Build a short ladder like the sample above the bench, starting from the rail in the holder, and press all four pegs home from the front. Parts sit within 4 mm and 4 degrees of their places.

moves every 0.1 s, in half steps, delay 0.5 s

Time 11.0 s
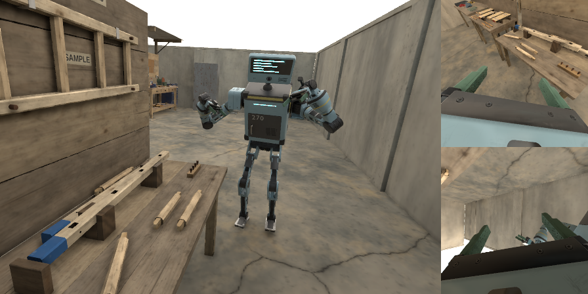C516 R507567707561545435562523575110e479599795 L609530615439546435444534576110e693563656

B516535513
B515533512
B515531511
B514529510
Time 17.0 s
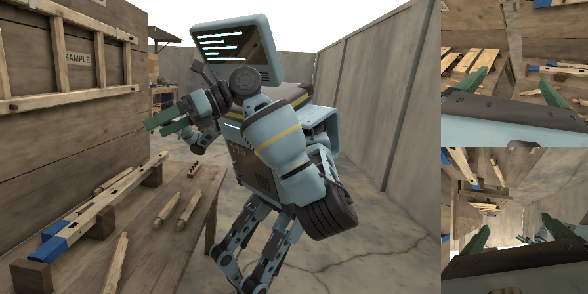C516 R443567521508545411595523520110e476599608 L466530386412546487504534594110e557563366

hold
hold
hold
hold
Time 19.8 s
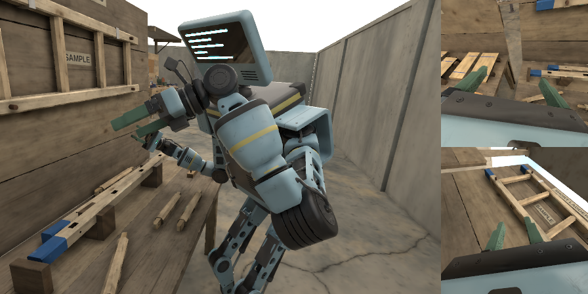C516 R402569542433449446537414536041e511625569 L455530382412546490507534594110e545563359

R454546550434522462500
R457548550434524462500
R461552548435526463500
R468558546437528464500
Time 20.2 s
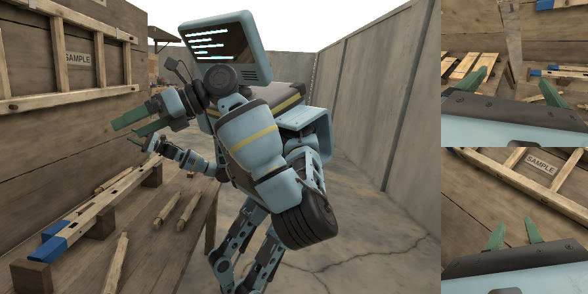C516 R393576553412458479516431570041e514624572 L455530382412546490507534594110e545564359

R474562543437530464500
R481564538437532464500
R486566535440534464500e437510437
R491568531438536465500e431504435
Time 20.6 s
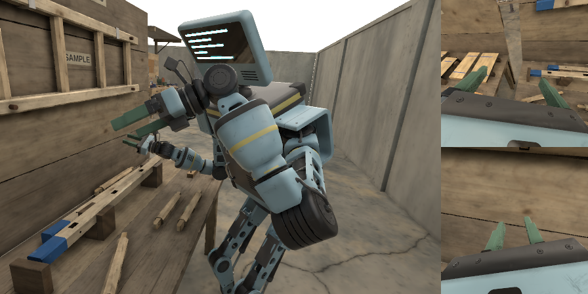C516 R385584562403477506514463592041e507623576 L455530382412546490507534594110e545564359

R494570528438538465500
R495570524440540467500
R494566521440542469500
R491566518439544471500
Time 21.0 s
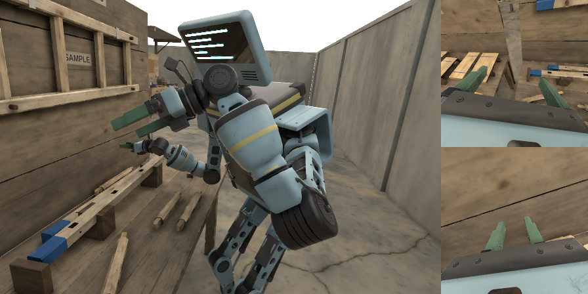C516 R378598573407516532533508594041e496627565 L455530382412546490507534594110e545564359

R485564516439544474500
R479562514441544475500
R476558512441546478500
R475550506445542480500
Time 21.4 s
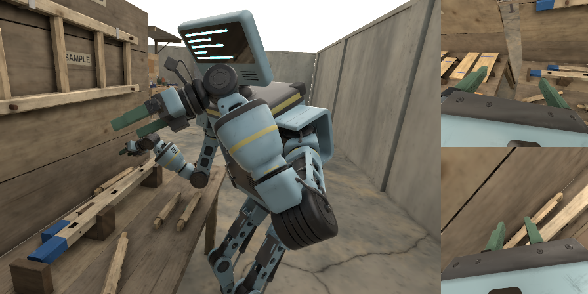C516 R376613579426554539562535570041e481627551 L455530382412546490507534594110e545564359

R478540503452536484500
R482528501466526489500
R490516500479516494500
R496506499491508498500
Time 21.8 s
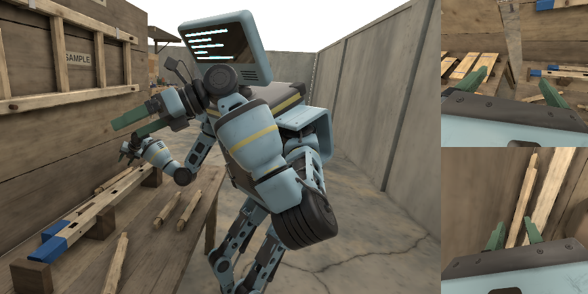C516 R374625582447579531584543533041e463620541 L455530382412546490507534594110e545564359

hold
R500500500500500500500
hold
hold
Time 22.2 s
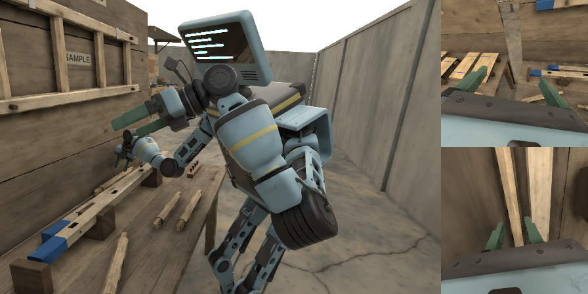C516 R369635583466594508593535489041e449611540 L454530382412546490507534594110e545564359

hold
R498508503
R494518505
R490528507
R488536506502500501500
R486540505
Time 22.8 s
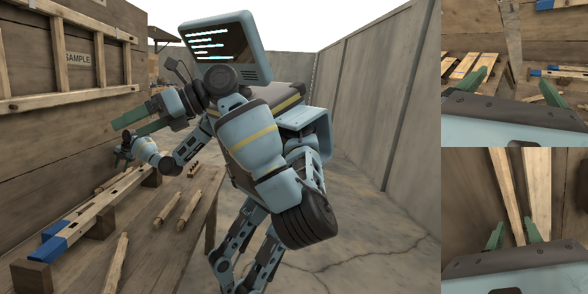C516 R368636582467594506593533484041e448610540 L455530382412546490507534594110e545564359

R486540502
R488532503
R490524503
R494516501
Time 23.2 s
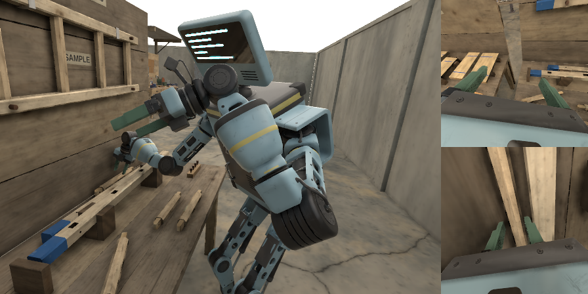C516 R367640583468594506593533484041e448610541 L455530382412546490507534594110e545564359

R497510500
hold
hold
R498502499
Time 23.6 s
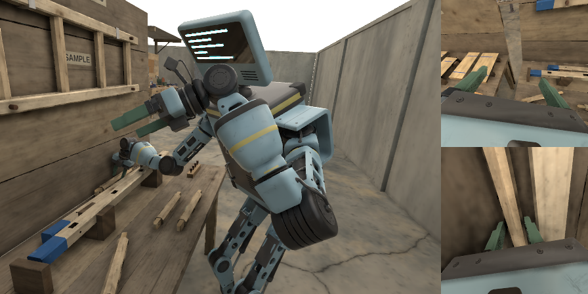C516 R364648584467594506593533484041e448610542 L455530382412546490507534594110e545564359

hold
hold
R500502500500500500490
hold
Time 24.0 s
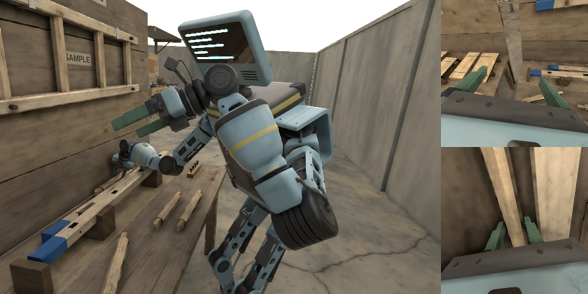C516 R363650584467594506593534484041e448610543 L455530382412546490507534594110e545564359

R500502500
hold
hold
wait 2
R503502500
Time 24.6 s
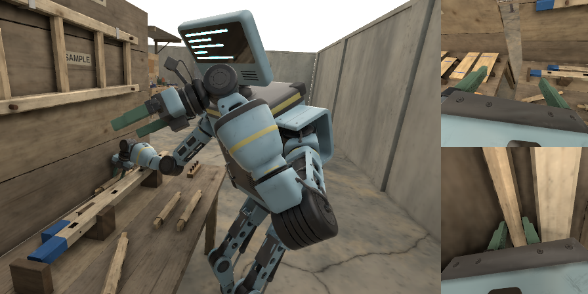C516 R363650584467594506593534484034e448610542 L455530382412546490507534594110e545564359

R506502499
R510502497
R512502497
R511504499
R511504499
R514504498
R514504498
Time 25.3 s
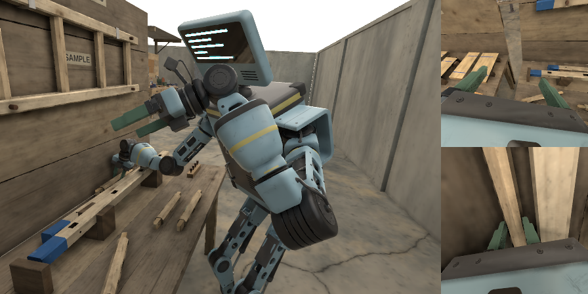C516 R364650584467594506593534484033e448610542 L455530382412546490507534594110e545564359

R513506500
R510506500
hold
hold
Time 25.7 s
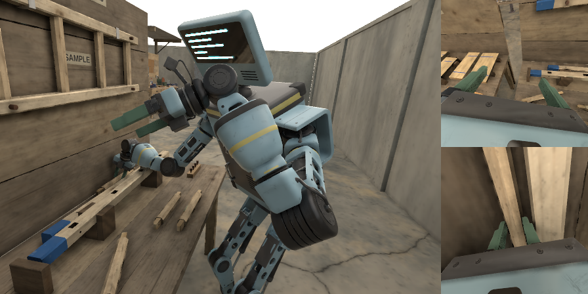C516 R366650584466594507592535484033e450611541 L454530382412546490507534594110e545564359

hold
R500500500500500500500
hold
hold
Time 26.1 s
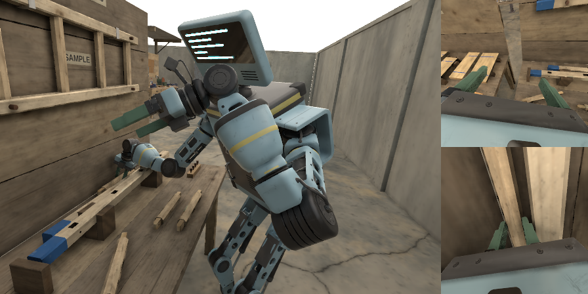C516 R367649584466594506592535484032e451612541 L455530382412546490507534594110e545564359

hold
R500500500
hold
hold
hold
R500500500500500500518
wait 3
R504506498498500499500
R504514498494498495500
R504520498489496489500
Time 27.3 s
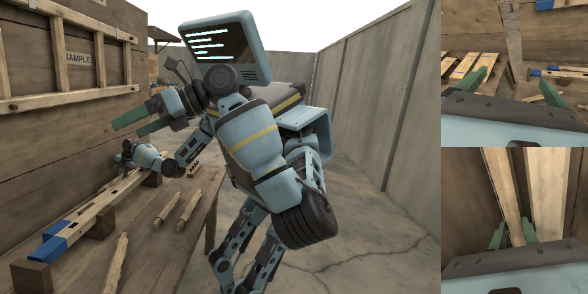C516 R367649584466594506592535484032e451612541 L455530382412546490507534594110e545564359

R502526497481494485500
R498526496478492486500
R497518498481494488500
R497510498486496492500
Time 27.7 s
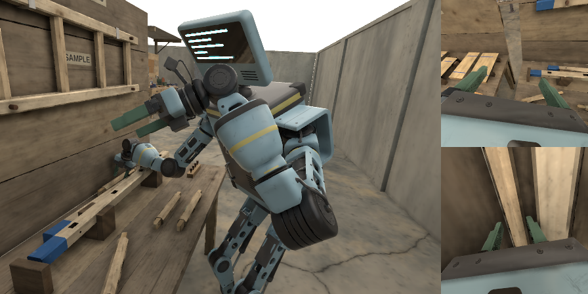C516 R367649584466594506592535484049e450612541 L455530382412546490507534594110e545564359

hold
hold
hold
R500500500500500500460
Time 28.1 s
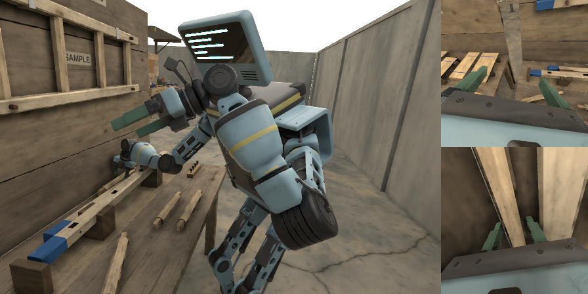C516 R366653583475597493596524483049e445608546 L454530382412546490507534594110e545564359

R500500500500500500460
R500500500500500500460
R500500500500500500460
hold
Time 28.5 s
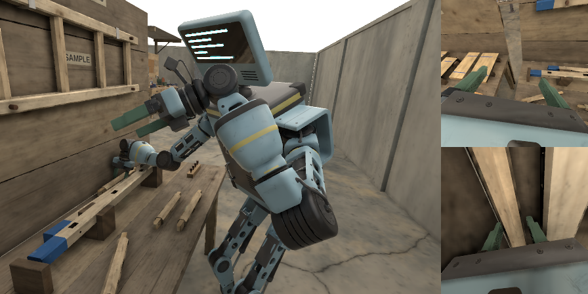C516 R366654583478597487597519484050e443606548 L455530382412546490507534594110e545564359

R500496500
R502490501
R505476504
R509462504
R510448503500498503500
R512438497498496506500
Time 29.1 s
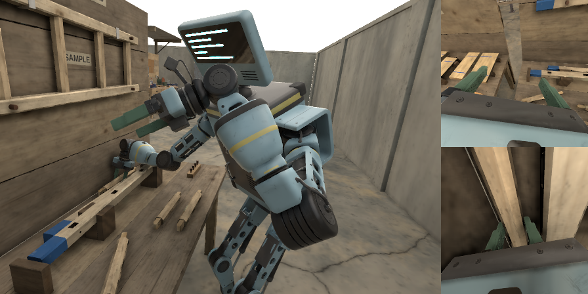C516 R366654583478597487597519484040e443606548 L455530382412546490507534594110e545564359

R516432482498492516500
R520426465498488526500
R524424443498480536500
R528420423499472544500
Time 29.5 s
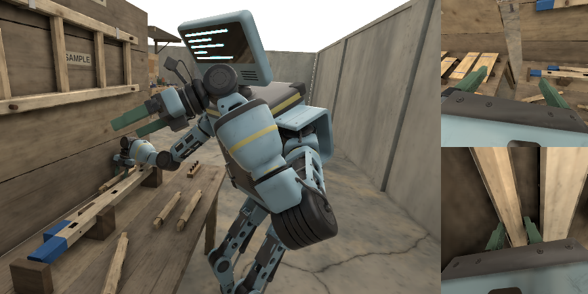C516 R367649583478597487597519484040e443606548 L454530382412546490507534594110e545564359

R536420414502466550500
R539418409507460550500
R541422408514456548500
R541428408518454546500
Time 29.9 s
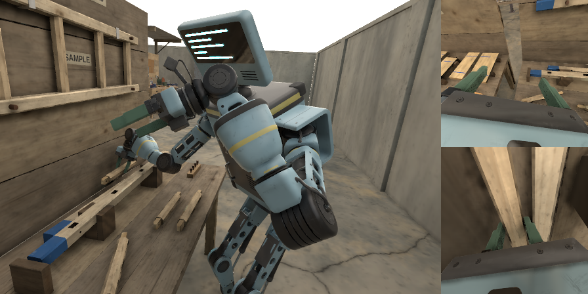C516 R370635580468593484595531489040e446608542 L454530382412546490507534594110e545564359

R537436405521450541500
R534444403525448539500
R528452401526446538500
R522458396528446536500e537518511
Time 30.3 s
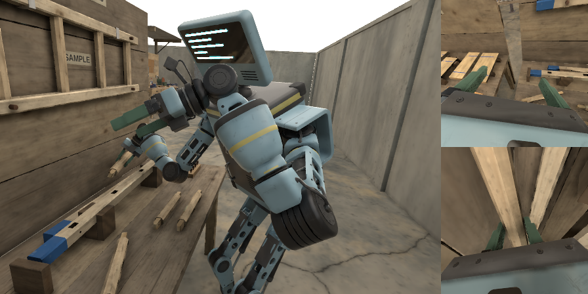C516 R377618562443578475578561511040e456614529 L454530382412546490507534594110e545564359

R517464392527444533500e525518527
R514468390526442532500
R510468384522442534500
R506468381519444535500
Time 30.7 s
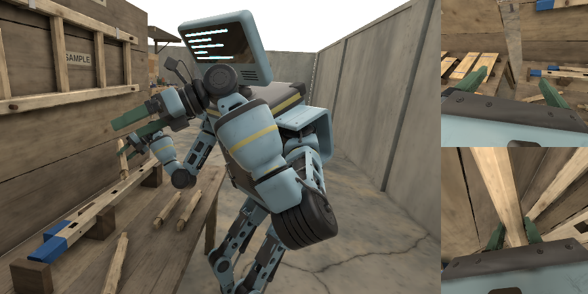C516 R385604542432563463546576545040e468619523 L455530382412546490507534594110e545564359

R502466378515444537500
R499460376510442540500e474488491
R496456376504444541500e469482484
R492452376498446542500e462478481
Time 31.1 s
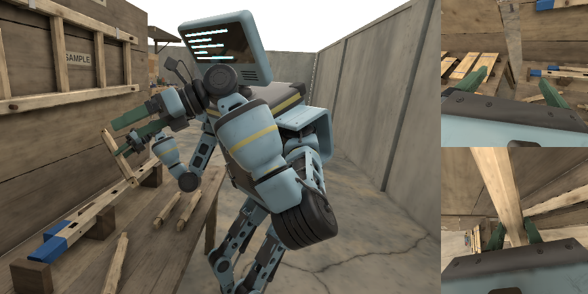C516 R389596519435555447502570571040e473622526 L455530382412546490507534594110e545564359

R489450376493446542500e459472478
R488452377490446543500e454468475
R487458379489448544500e452462474
R488470380489450544500e452458471
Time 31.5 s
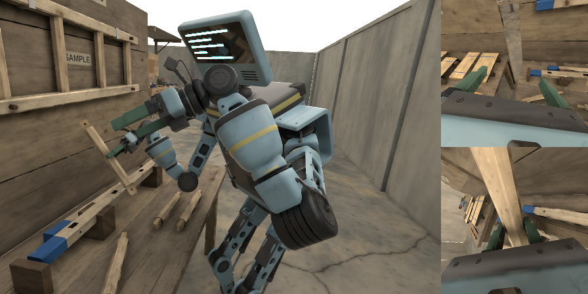C516 R390589493448546428454556569040e470621526 L455530382412546490507534594110e545564359

R489486386491454541500e456456472
R491508400495460536500e461460475
R493522424495470529500
R492528451497482520500
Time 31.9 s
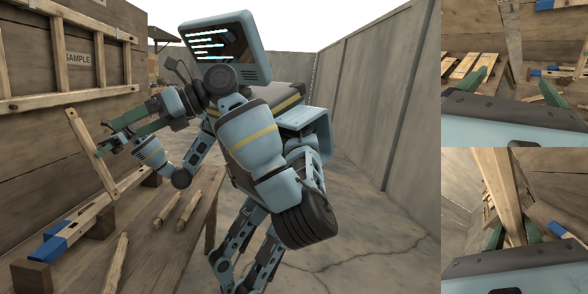C516 R388579467470531410416537540040e461615521 L455530382412546490507534594110e545563359

R495524474500492510500
R497520490500498503500
R498512499
R499504502500500500500
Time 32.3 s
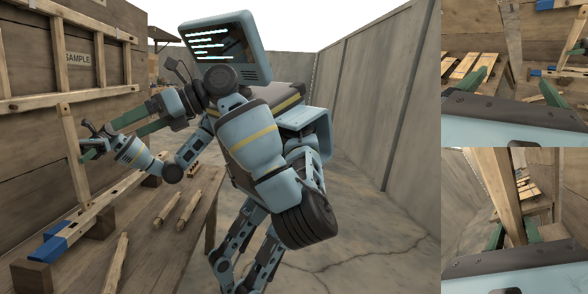C516 R387576445493520402401513510040e452606515 L455530382412546490507534594110e545564359

hold
R500500500
hold
hold
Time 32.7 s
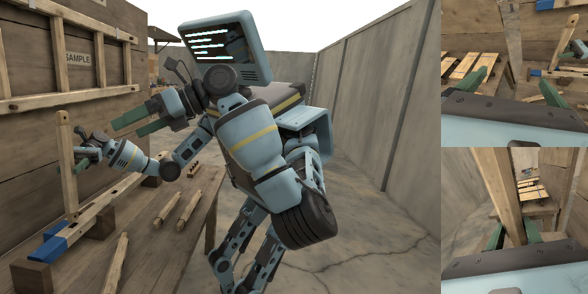C516 R386581436503518402400500497040e450604514 L454530382412546490507534594110e545564359

hold
R500502500
R501504498498498499500
R501508498
R498510499
R500512500
R500510500
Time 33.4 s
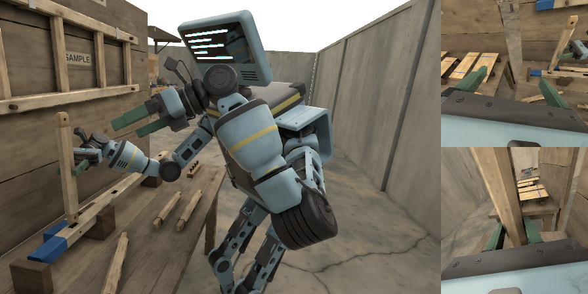C516 R386582436503518402400500497040e450604514 L454530382412546490507534594110e545564359

R500510500
R500510500
R500512500
R500512500
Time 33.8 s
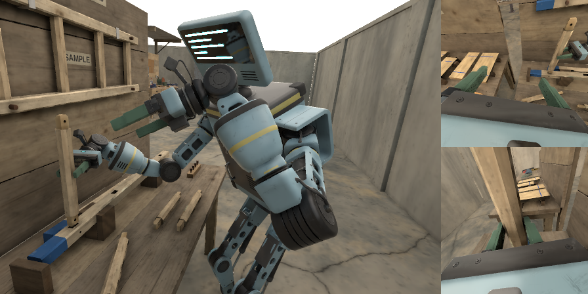C516 R386584435504518402400500496040e450604514 L454530382412546490507534594110e545564359

R500512500
R500510500
R500510500
R500512500
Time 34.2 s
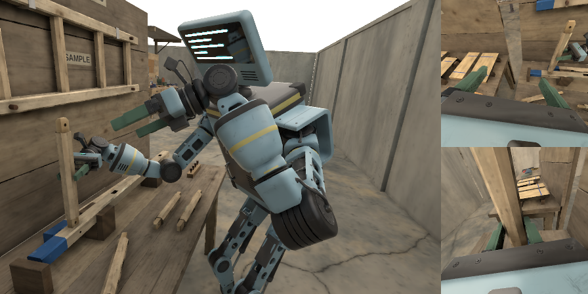C516 R386586435504518402400500496040e451605514 L454530382412546490507534594110e545564359

R500512500
R500510500
R500510500
R500512500
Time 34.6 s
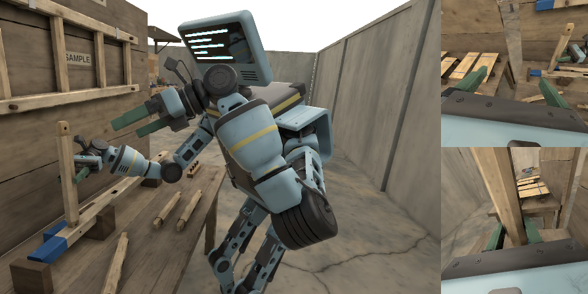C516 R386589435504518402400501496040e452606515 L454530382412546490507534594110e545564359

R500512500
R500510500
R500510500
R500508500
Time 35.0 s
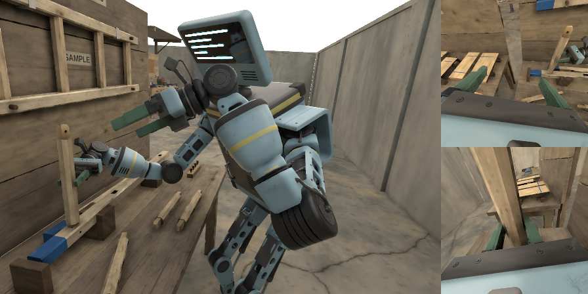C516 R386592435504518402400500496040e452606515 L454530382412546490507534594110e545564359

R500506500
hold
hold
R499504502502500501528
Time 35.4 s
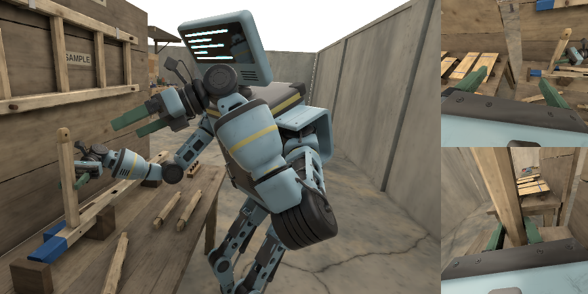C516 R386594435504518402400500496040e453607515 L454530382412546490507534594110e545564359

R499504504
R501500506500500500500
R501498506
R498498509
R499498514
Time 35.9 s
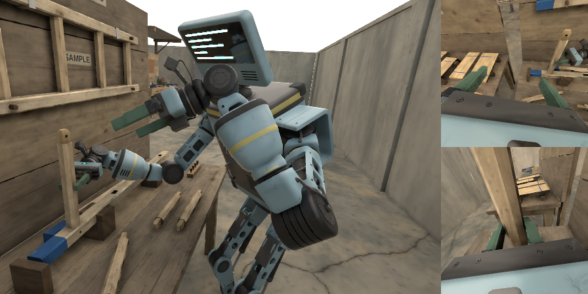C516 R386595436504518402400501496042e453607516 L455530382412546490507534594110e545564359

R502498524
R506498535504496501500
R517502551513490500500
R533508563521482499500
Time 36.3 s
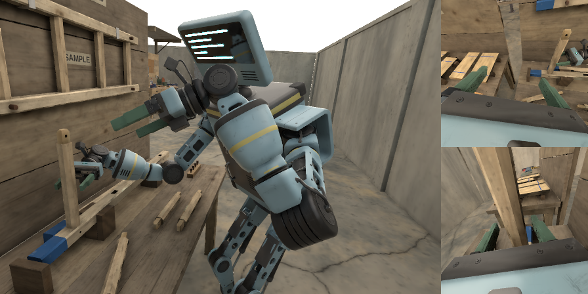C516 R386595436504518402400500496067e453607516 L455530382412546490507534594110e545564359

R549518570533474500500
R565528573544466501500
R579536571552462502500e468490568
R588542572557460501500e463482588
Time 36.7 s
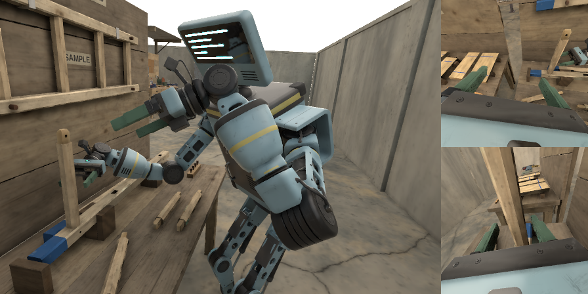C516 R386595443506520402400500494067e453609519 L455530382412546490507534594110e545564359

R594548572559462502500e461476594
R598550570559466502500e465470592
R601554565560478501500e468464588
R603556563562490502500e470456585
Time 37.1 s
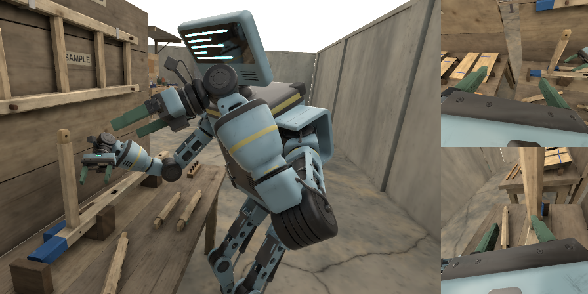C516 R398599458524545414403504475067e449609529 L455530382412546490507534594110e545564359

R602556561559504502500e474452581
R602554561555518504500e475448572
R602554561551530506500e483456558
R601552559547538508500e496478538
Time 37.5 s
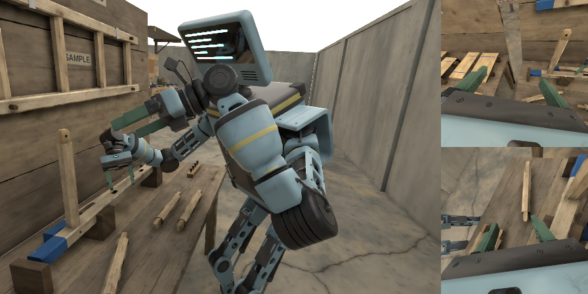C516 R418609473540575448411518457067e442605548 L454530382412546490507534594110e545564359

R599550558543540513500e500490523
R595552560542536517500e498496509
R590554567540528520500e491488496
R581554572539518522500e483484482
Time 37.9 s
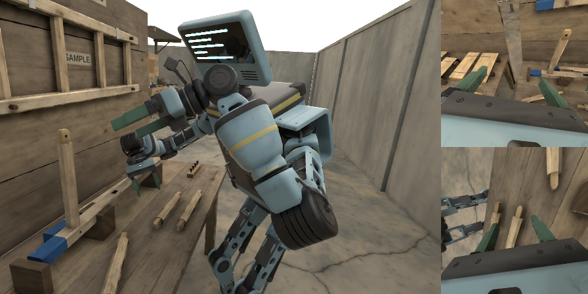C516 R439620485536591481408530474067e437595565 L454530382412546490507534594110e545564359

R565548570536510522500e483488472
R549540560531502519500e487496465
R533530546522498514500e489496469
R520520530516498509500e490494477
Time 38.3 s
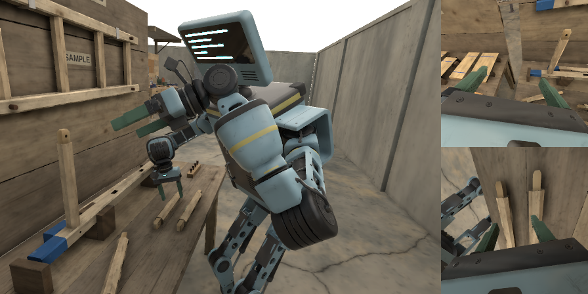C516 R460632498522597504403522509067e436592571 L455530382412546490507534594110e545564359

R509508514e493494487
hold
hold
hold
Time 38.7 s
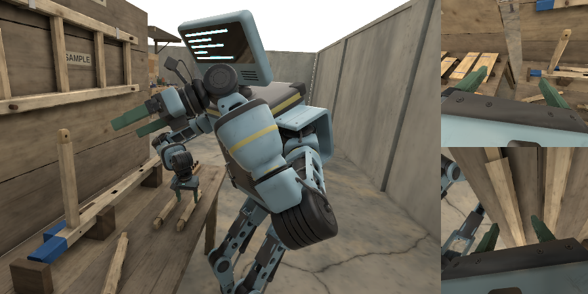C516 R473641512508596526402503518067e433590566 L455530382412546490507534594110e545563359

hold
R500508503
R501516506e497494500
R501528508502500501500e493488500
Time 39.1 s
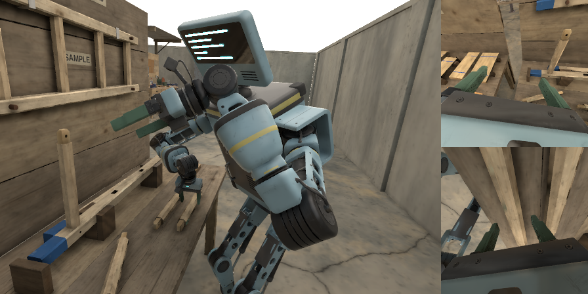C516 R475643515505595531402499518067e432589563 L455530382412546490507534594110e545564359

R500536510e496494505
R501538511500502500500
R503538512
R503530510
R502520507
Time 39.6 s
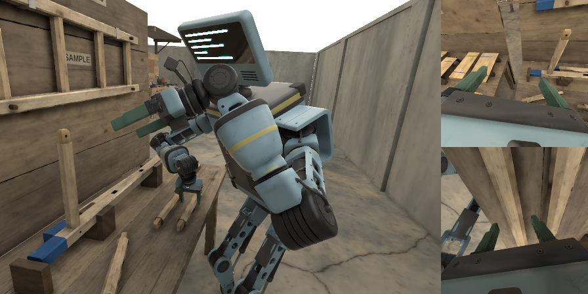C516 R475644515505595531402499518067e431589563 L455530382412546490507534594110e545564359

R500510503
hold
hold
hold
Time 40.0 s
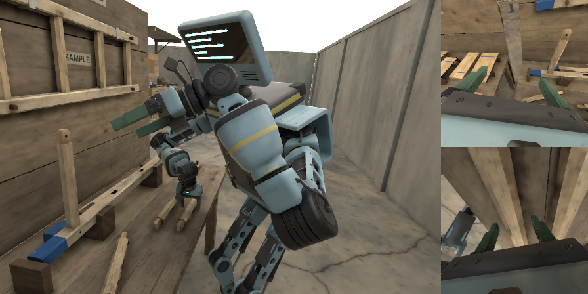C516 R475652518505595531402499518067e432589565 L455530382412546490507534594110e545564359

R500500500500500500460
R500500500500500500460
R500500500500500500460
R500500500500500500460
R500500500500500500462
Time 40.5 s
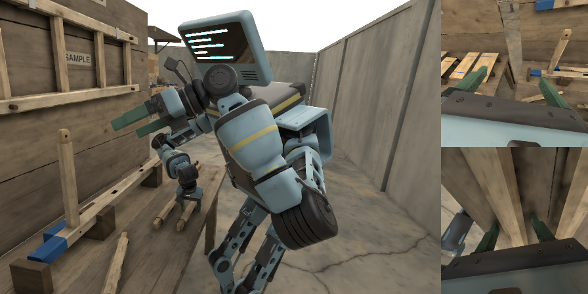C516 R475655519505595531402499518067e433590566 L455530382412546490507534594110e545564359

hold
R500496500
R500488500
R499476502
